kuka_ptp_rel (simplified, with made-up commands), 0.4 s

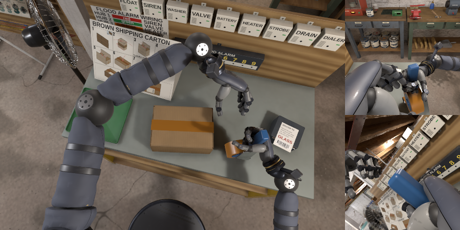R joints 10 27 -11 105 108 -38 17, 528 -97 277, -3 100 7, 99 2 14, 13, tips 15 8 124, 19 33 77, 6 40 65, -9 34 62, -16 23 84. L joints 95 18 -82 63 132 -74 -10, 545 -42 380, -53 -23 -82, -40 91 0, 53, tips 15 -12 125, 21 -80 126, 4 -80 126, -13 -81 121, -27 -82 109. Torso joints 799. Base. Camera 242 35 992, 35 13 -93, 34 -94 -1

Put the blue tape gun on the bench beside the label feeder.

R: PTP_REL {A1 -0.82, A2 -0.87, A3 0.51, A4 -1.10, A5 0.75, A6 -0.63, A7 -2.03}
R: GRIP(14.6)
L: PTP_REL {A1 -1.47, A2 -6.31, A3 0.03, A4 -4.50, A5 -1.95, A6 2.04, A7 0.27}
L: GRIP(49.9)
L: SET_thumb({thumb_x 0.0, thumb_y 0.3, thumb_z 0.0})
L: SET_index({index_x 0.0, index_y 1.0, index_z 0.0})
